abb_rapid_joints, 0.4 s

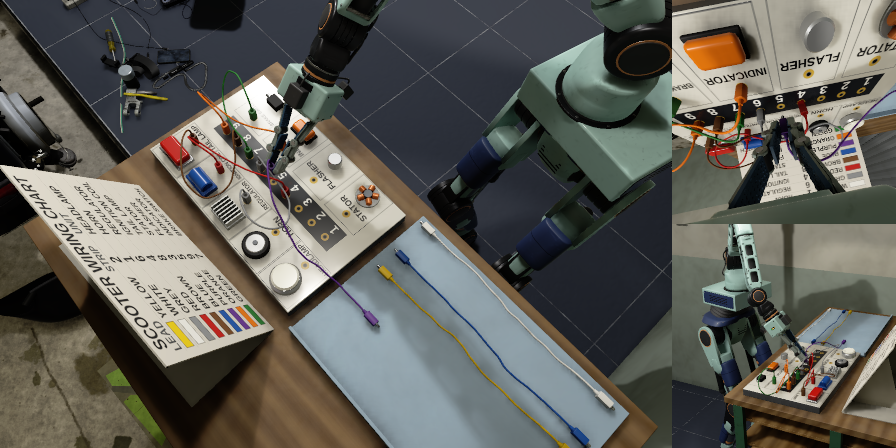R joints 43 42 6 110 85 28 -134, 564 -232 91, 62 18 -77, -29 96 0, 13. Torso joints 402. Base. Camera 729 269 945, -21 -35 -91, -87 50 1
MoveAbsJ [43.1,42.4,6.2,110.4,85.0,28.1,-134.2], vmax, fine, tool0;
g_MoveTo 13.0;
Set_torso [401.8];
Set_base [0.0,0.0,0.0];

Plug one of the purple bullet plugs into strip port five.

MoveAbsJ [42.8,43.3,6.2,110.0,86.0,27.9,-135.2], vmax, fine, tool0;
g_MoveTo 0.0;
Set_base [0.0,-0.1,0.0];
